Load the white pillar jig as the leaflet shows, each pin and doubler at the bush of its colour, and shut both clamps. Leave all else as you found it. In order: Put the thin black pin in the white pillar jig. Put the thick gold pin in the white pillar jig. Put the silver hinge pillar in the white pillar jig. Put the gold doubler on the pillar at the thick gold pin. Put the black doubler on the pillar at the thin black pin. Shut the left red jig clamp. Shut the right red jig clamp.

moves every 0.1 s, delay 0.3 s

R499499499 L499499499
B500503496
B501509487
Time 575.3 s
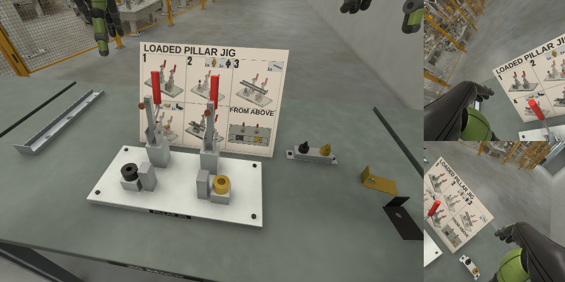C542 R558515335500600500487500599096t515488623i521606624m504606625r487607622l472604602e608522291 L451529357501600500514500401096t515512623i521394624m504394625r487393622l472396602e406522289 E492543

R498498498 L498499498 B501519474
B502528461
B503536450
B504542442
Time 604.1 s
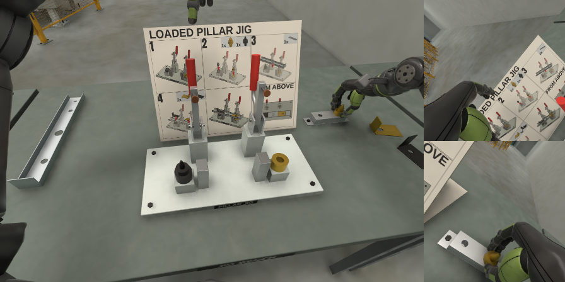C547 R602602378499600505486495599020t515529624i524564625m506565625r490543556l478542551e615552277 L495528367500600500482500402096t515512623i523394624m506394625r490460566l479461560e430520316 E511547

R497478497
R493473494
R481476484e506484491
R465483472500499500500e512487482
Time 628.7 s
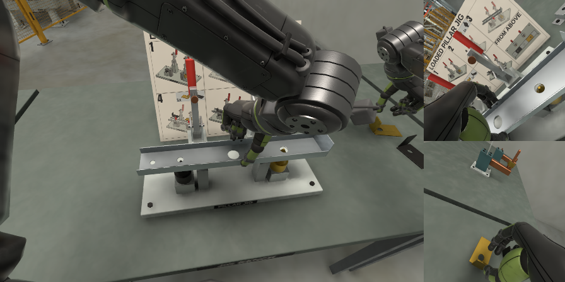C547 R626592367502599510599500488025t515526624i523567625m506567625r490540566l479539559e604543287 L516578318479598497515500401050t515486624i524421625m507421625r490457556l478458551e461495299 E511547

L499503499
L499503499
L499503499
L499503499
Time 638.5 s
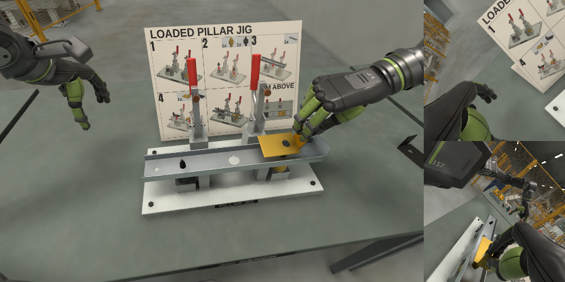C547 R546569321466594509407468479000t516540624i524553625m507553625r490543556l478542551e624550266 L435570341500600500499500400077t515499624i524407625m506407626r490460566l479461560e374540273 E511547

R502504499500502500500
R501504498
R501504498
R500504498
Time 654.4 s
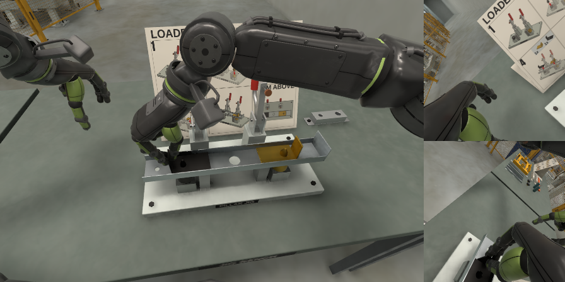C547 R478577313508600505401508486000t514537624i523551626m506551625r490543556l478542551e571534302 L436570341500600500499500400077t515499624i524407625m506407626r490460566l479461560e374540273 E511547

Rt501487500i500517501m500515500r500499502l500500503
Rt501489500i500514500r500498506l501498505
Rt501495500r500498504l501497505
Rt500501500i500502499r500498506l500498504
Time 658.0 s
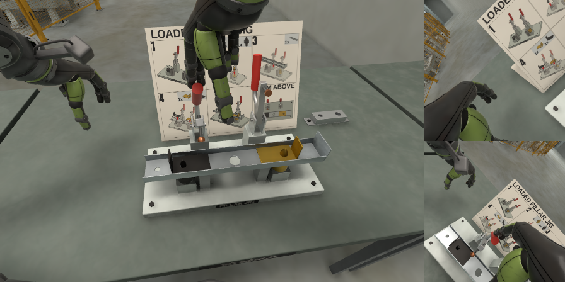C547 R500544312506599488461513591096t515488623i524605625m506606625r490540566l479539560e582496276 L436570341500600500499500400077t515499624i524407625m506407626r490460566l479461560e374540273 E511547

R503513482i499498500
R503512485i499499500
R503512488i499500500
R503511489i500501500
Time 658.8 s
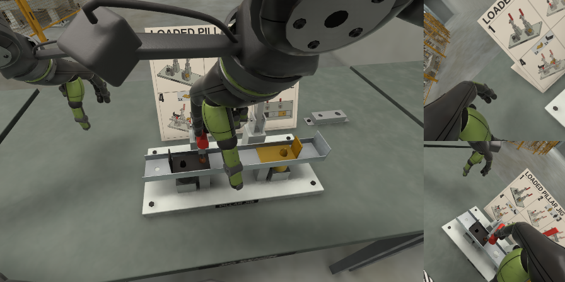C547 R502555297506599488461514591096t515488623i523604625m506606625r490540566l479539560e586496273 L435570341500600500499500400077t515499624i524407625m506407626r490460566l479461560e374540273 E511547

R501503496
R501502497499500500500i501504498
hold
Ri501504498
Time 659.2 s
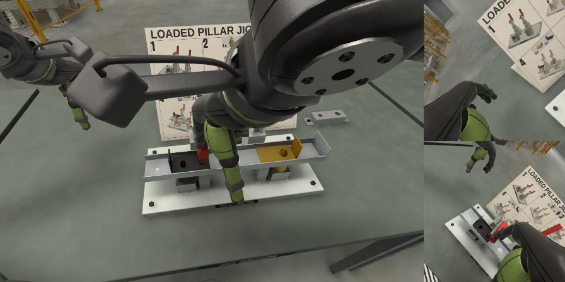C547 R502558295505599488461513591096t515488623i523603625m505607625r490540566l479539560e586495273 L435570341500600500499500400077t515499624i524407625m506407626r490460566l479461560e374540273 E511547

Ri501504498
Ri500505498m502498501
Ri500505498
hold
hold
Ri500504498m503498500
hold
hold
Rm503498501
hold
Rm503497501
hold
Rm504497500
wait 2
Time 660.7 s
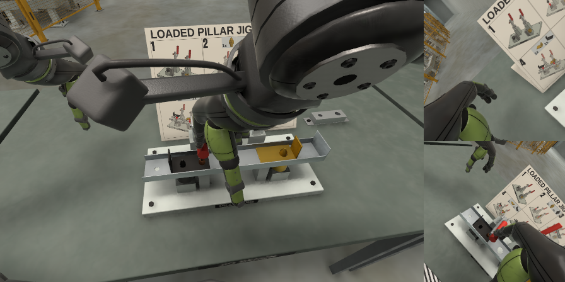C547 R502558294505599488462513592096t515488623i524605624m506606625r490540566l479539560e586495272 L435570341500600500499500400077t515499624i524407625m506407626r490460566l479461560e374540273 E511547

R500492499e499497497
R501482503i499505498
R509475522i500503499m500500501
R519475540i500501500m498502500
R525478551i500499500m497502500e511513507
R526479555e507512508
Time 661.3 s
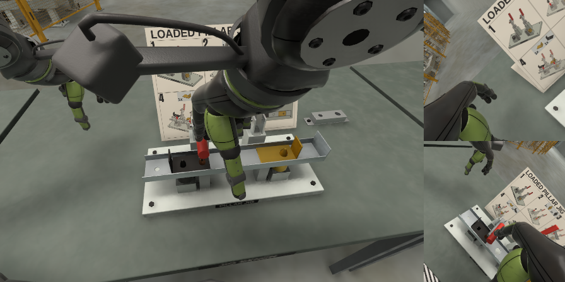C547 R504551299505599488461513591096t515487623i523607624m509604626r490540566l479539560e588496272 L435570341500600500499500400077t515499624i524407625m506407626r490460566l479461560e374540273 E511547

R523478554e501511511
R522479553500500500500e495510513
R522483552e492509514
R523488550500499500500e491509515
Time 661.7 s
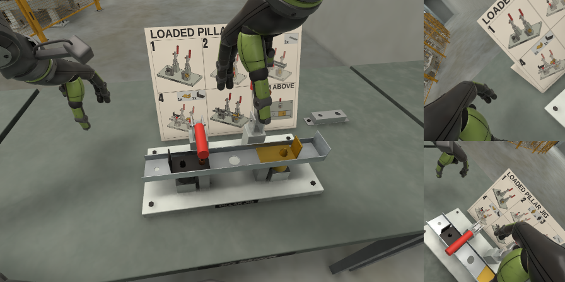C547 R514542322505599487461514591096t515487623i523606624m506606626r490540566l479539560e591501276 L435570341500600500499500400077t515499624i524407625m506407626r490460566l479461560e374540273 E511547

R524493547
R522499542
R516513529
R509525513
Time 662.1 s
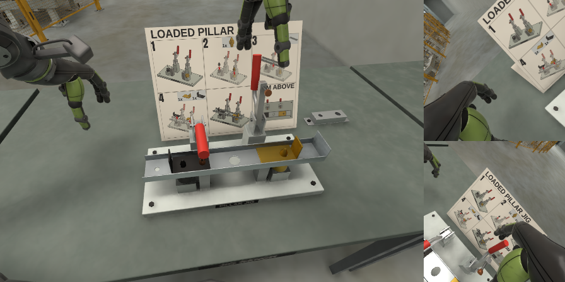C547 R524537345506599485461516591096t515487623i523606624m506606626r490540566l479539560e587506282 L435570341500600500499500400077t515499624i524407625m506407626r490460566l479461560e374540273 E511547

R505524495
R504514481e516500491
R505504473
R505495469
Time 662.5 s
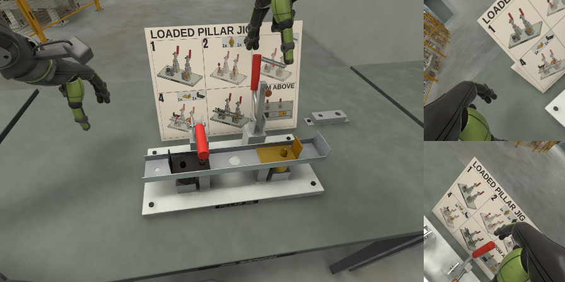C547 R529545352506599485461516591096t515488623i523606624m506606626r490540566l479539560e589512285 L435570341500600500499500400077t515499624i524407625m506407626r490460566l479461560e374540272 E511547

R506491465i500496502
R507490463i499495502
R507492462i498494502m501497500e514492481
R507496461e514493480
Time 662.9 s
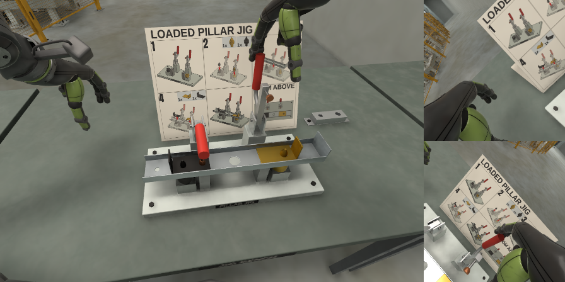C547 R530545340506599487461514591096t515488623i525610623m506609625r490540566l479539560e597509278 L435570341500600500499500400077t515499624i524407625m506407626r490460566l479461560e374540272 E511547

R507500461i498496501m501497500
R506503462m501497501
R506507466i498497501
R505510470
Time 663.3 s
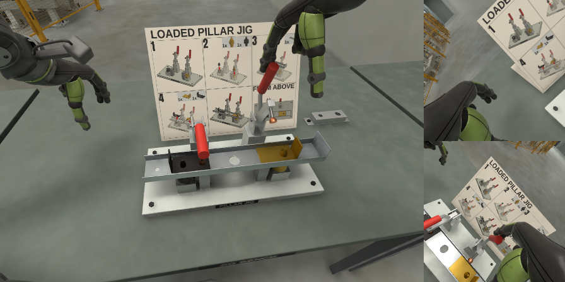C547 R533543324506599487461514591096t515487623i524605624m506607625r490540566l479539560e605507270 L435570341500600500499500400077t515499624i524407625m506407626r490460566l479461560e374540273 E511547

R505511474
R504512478i499497500
R503512482i500497501e506501491
R503512485i501501500m500499500
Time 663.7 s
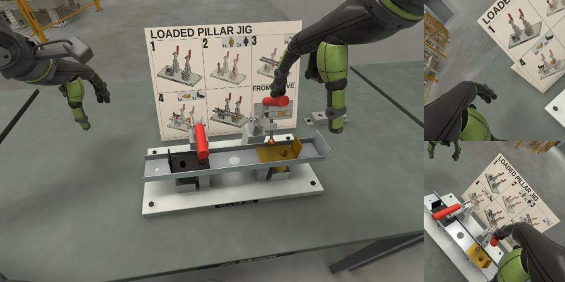C547 R535547311506599487461514591096t515487623i523603625m507606625r490540566l479539560e611509263 L435570341500600500499500400077t515499624i524407625m506407626r490460566l479461560e374540273 E511547

R503512487i501504499
R502511488499500500500i501504499
R502511489
R502511490
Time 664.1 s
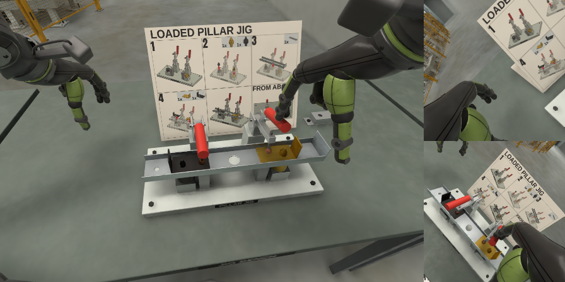C547 R536553304506599487461514591096t515487623i523603625m507605625r490540566l479539560e614510260 L435570341500600500499500400077t515499624i524407625m506407626r490460566l479461560e374540273 E511547

R502509492m500501500
R502507493
hold
hold
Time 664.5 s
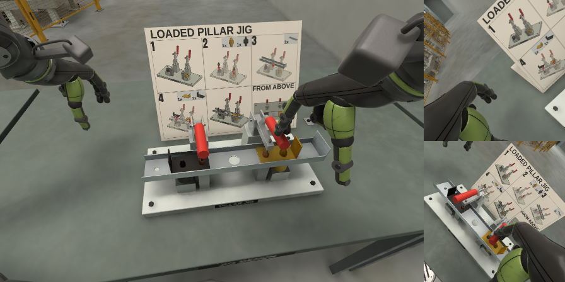C547 R536557300506599487461514591096t515487623i524606624m507606625r490540566l479539560e616512259 L435570341500600500499500400077t515499624i524407625m506407626r490460566l479461560e374540273 E511547

hold
R501497499m500497502
R503489500m500496502
R513480507m500497501
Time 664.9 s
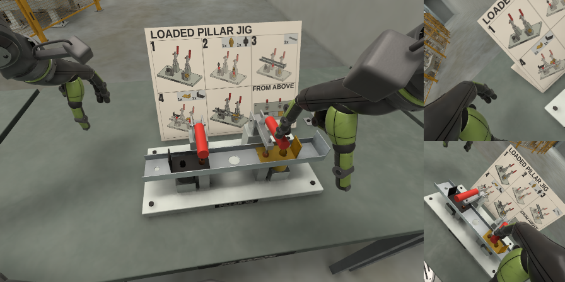C547 R536557300505599488461513591096t515487623i524606624m506609624r490540566l479539560e616512258 L435570341500600500499500400077t515499624i524407625m506407626r490460566l479461560e374540273 E511547

R525475514m500500499
R535476518m500501499e510507488
R539479520e510508489
R539481521e508508492
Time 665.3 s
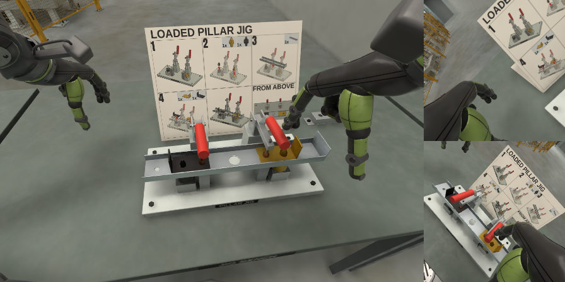C547 R542550303506599486461515591096t515487623i524606624m506605626r490540566l479539560e618513256 L435570341500600500499500400077t515499624i524407625m506407626r490460566l479461560e374540273 E511547

R536482520
R529485516
R521489511
R511494505
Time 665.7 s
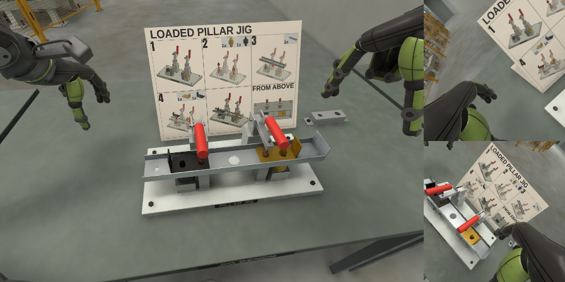C547 R558542312506599485461516591096t515487623i524606624m506606625r490540566l479539560e621516252 L435570341500600500499500400077t515499624i524407625m506407626r490460566l479461560e374540273 E511547

R504498501
hold
hold
R500499499
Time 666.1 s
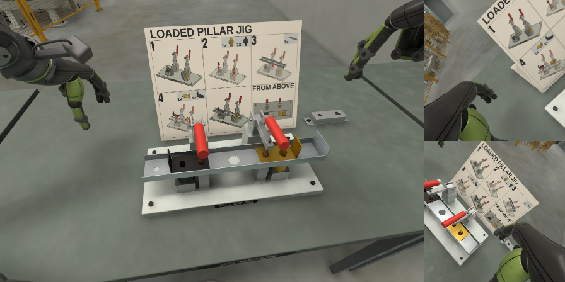C547 R564539315506599485461516591096t515487623i524606624m506606625r490540566l479539560e622517252 L435570341500600500499500400077t515499624i524407625m506407626r490460566l479461560e374540273 E511547

hold
hold
hold
hold
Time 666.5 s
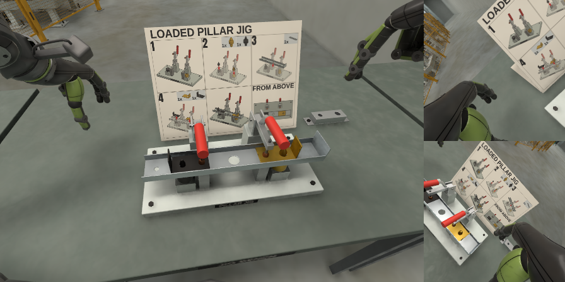C547 R564539315506599486461516591096t515487623i524606624m506606625r490540566l479539560e622517252 L435570341500600500499500400077t515499624i524407625m506407626r490460566l479461560e374540273 E511547

hold
hold
hold
hold
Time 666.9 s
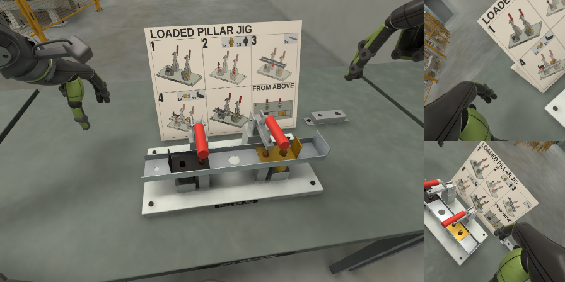C547 R564539315506599486461516591096t515487623i524606624m506606625r490540566l479539560e622517252 L435570341500600500499500400077t515499624i524407625m506407626r490460566l479461560e374540273 E511547

done
